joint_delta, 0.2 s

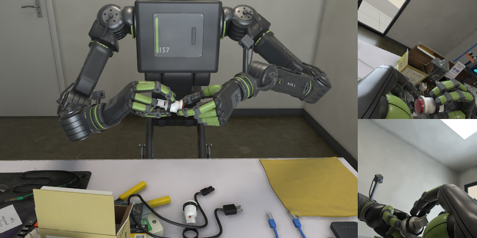R joints 31 23 -23 86 -42 55 114, 498 -35 236, 0 97 -22, 31 21 93, 28, tips 15 25 124, 24 68 125, 6 69 125, -10 41 61, -22 40 55. L joints 47 41 -49 112 63 -34 87, 499 0 231, -6 -97 -24, -99 4 12, 14, tips 15 -27 124, 15 -68 125, 7 -45 63, -10 -43 56, -22 -42 51. Torso joints 356. Camera 1144 -31 499, -91 3 -42, 3 100 1

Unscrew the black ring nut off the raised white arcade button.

R560454518387508680308485t500505498i500498500m500496499r500500499l500500499 L582485482416727361492486t503476492i504523492m500501501r500500500l501500501
